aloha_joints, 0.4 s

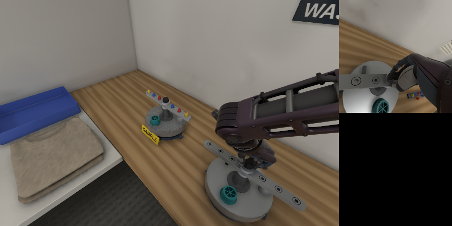R joints 132 1 -130 112 99 -74 144, 444 -15 167, 0 0 -100, 66 -75 0, 17, tips 12 23 104, 20 51 105, -1 54 105, -8 36 47, -18 35 43. Torso joints 607. Base. Camera 126 45 539, 66 40 -63, 52 -85 0
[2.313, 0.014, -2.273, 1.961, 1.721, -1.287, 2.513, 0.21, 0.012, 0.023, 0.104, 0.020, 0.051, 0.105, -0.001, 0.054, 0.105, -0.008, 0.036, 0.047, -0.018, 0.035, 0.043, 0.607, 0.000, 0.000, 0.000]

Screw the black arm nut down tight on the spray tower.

[2.275, -0.036, -2.273, 1.819, 1.918, -1.413, 2.659, 0.02, 0.015, 0.060, 0.085, 0.017, 0.035, 0.098, 0.005, 0.034, 0.095, -0.009, 0.035, 0.048, -0.018, 0.035, 0.043, 0.606, 0.000, 0.000, 0.000]
